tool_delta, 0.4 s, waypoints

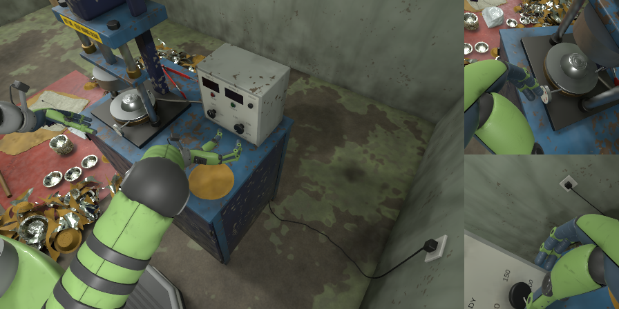R -47 669 545, 55 20 81, 80 18 -58, 64, tips 15 2 145, 23 80 144, 6 81 144. L -459 554 512, 72 67 20, 58 -42 -69, 118, tips 15 27 141, 23 -110 144, 6 -110 144. Camera 1459, -4 82 58, 100 5 0

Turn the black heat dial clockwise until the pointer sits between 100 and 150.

R497503549498524500485t500507501i500492500m500491500 L500500500
